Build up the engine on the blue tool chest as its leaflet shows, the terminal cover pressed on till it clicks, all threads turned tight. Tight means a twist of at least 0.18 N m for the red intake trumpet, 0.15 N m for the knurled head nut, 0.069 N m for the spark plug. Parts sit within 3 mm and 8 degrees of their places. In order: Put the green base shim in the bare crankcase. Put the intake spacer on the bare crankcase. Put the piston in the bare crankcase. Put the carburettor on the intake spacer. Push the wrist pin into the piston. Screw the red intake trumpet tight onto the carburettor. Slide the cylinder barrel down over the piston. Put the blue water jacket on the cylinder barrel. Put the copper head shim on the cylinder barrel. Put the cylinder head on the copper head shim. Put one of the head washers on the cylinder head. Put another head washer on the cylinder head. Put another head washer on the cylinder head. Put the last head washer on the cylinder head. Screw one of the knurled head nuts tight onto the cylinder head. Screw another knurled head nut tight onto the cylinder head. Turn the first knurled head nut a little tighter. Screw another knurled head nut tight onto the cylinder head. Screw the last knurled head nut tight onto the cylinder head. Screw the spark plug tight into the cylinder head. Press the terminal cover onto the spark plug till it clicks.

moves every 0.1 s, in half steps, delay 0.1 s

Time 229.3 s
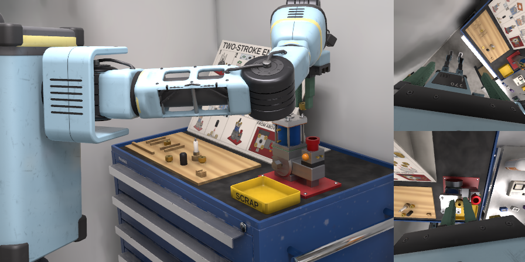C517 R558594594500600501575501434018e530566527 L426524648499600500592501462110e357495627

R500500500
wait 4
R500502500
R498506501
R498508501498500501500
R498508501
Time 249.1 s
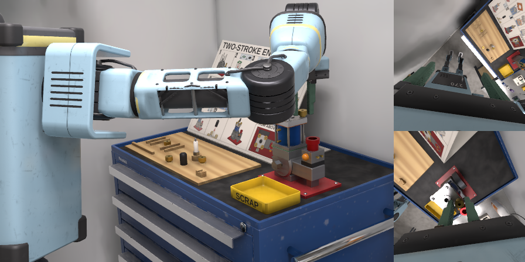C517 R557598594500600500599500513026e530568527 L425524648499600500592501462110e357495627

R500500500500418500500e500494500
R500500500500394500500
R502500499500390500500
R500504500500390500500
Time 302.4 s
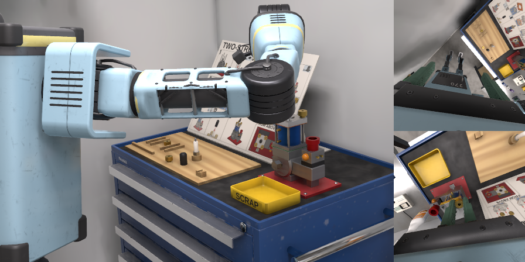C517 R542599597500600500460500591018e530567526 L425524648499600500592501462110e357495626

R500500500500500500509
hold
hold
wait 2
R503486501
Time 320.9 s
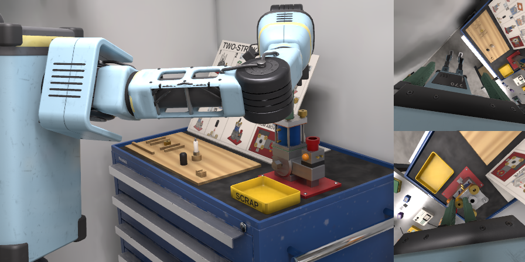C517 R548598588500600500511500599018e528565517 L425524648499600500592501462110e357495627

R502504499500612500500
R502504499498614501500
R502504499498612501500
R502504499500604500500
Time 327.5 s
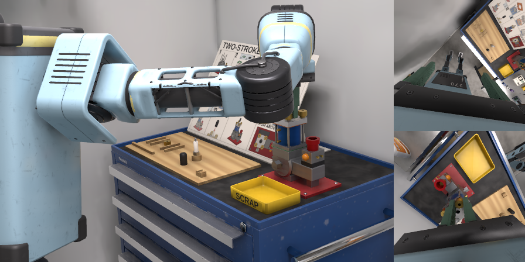C517 R548598588500600499400500497018e528565518 L425524647499600500592501462110e357495627

R500502500500612500500
R500502500500612500500
R501502502500612500500
R501502502499610498500
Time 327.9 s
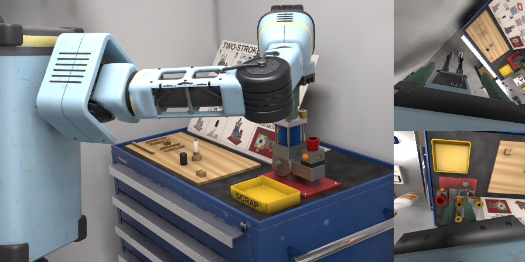C517 R548598588500600500431500572018e528564518 L425524648499600500592501462110e357495627

R501502502499610498500
R500502500500612500500
R500502500500612500500
R501502502500610500500
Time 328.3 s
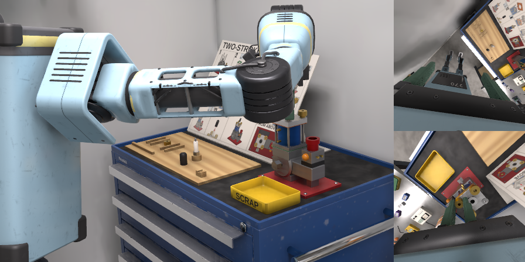C517 R548598588500600500507500600018e528564517 L425524647499600500592501462110e357495627

R501502502500610500500
R501502502500612500500
R501502502500612500500
R501502502500608500500
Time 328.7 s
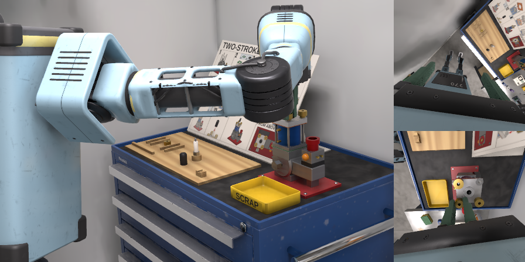C517 R548598588500600500579500562018e528564517 L425524647499600500592501462110e357495627

R501502502500574500500
R501502502500530500500
hold
hold
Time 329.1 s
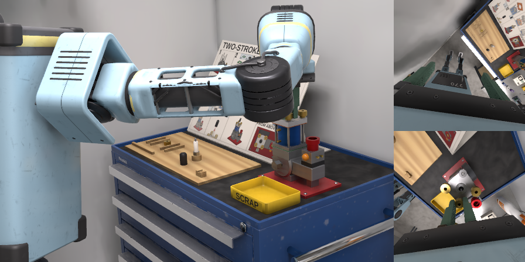C517 R548598588500600500599500512018e528564517 L425524647499600500592501462110e357495627

R501502502500500500510
R501502502500500500508
hold
hold
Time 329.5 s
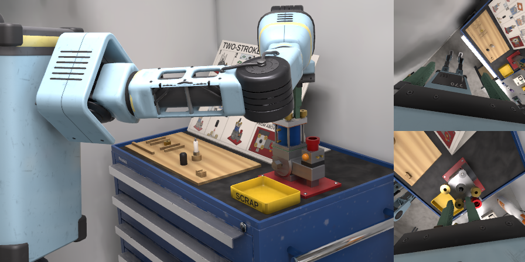C517 R548599589500600500599500512027e528564517 L425524648499600500592501462110e357495627

R499498498500482500500
R499498498500438500500
R502500499500404500500
R502500499500392500500
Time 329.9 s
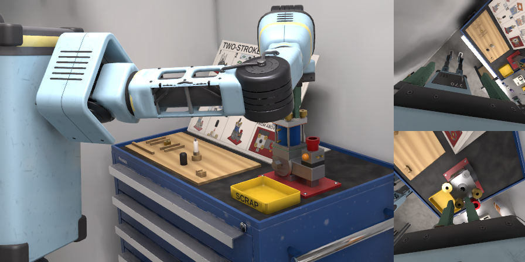C517 R548598588500600500595500532026e528564517 L425524647499600500592501462110e357495627

R500500500500388500500
R500500500500388500500
R500500500500388500500
R500500500500390500500
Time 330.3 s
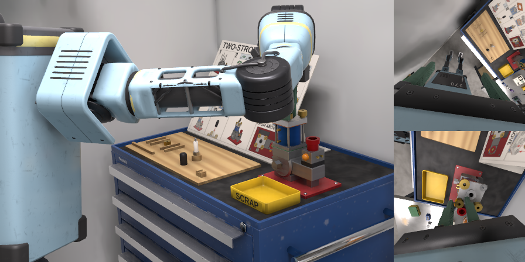C517 R548598588500600500541500591026e528564518 L425524648499600500592501462110e357495627

R500500500500390500500
R500500500500388500500
R500500500502388499500
R500500500500390500500
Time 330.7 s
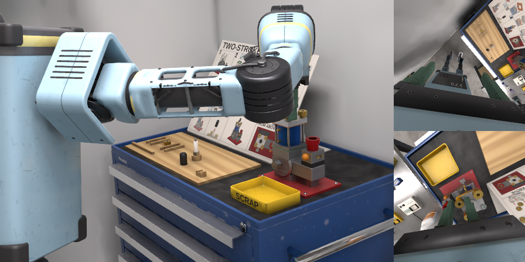C517 R548598588500600499460501591026e528564518 L425524648499600500592501462110e357495627

R500500500500390500500
R499500503501388502500
R500500500501388502500
R500500500500390500500
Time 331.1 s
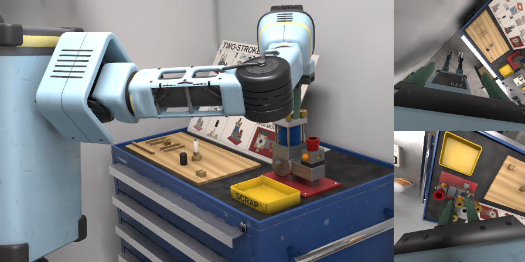C517 R548598589500600500405500531026e528564518 L425524648499600500592501462110e357495627

R500500500500390500500
R500500500500390500500
R500500500500388500500
R500498500500388500500
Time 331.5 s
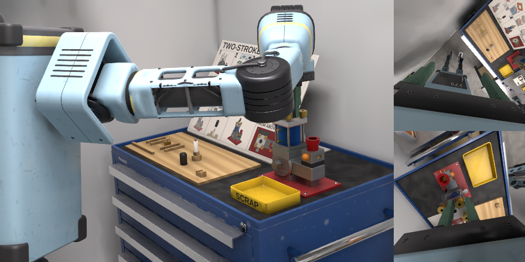C517 R548598589500600500413500451026e528564518 L425524648499600500592501462110e357495627

R500500500500390500500
R500500500501390502500
R500500500501388502500
R500500500500390500500
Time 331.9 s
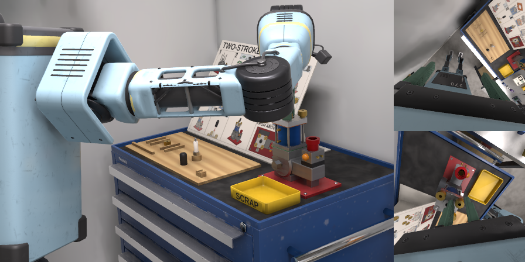C517 R548598589500600500478500402026e528564517 L425524648499600500592501462110e357495627

R500500500500390500500
R500500500500390500500
R500500500500406500500
R500500500500448500500
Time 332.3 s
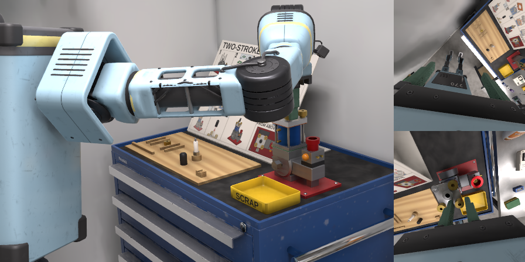C517 R548598589500600500558500418026e528564517 L425524648499600500592501462110e357495627

hold
hold
R500500500500500500483
hold
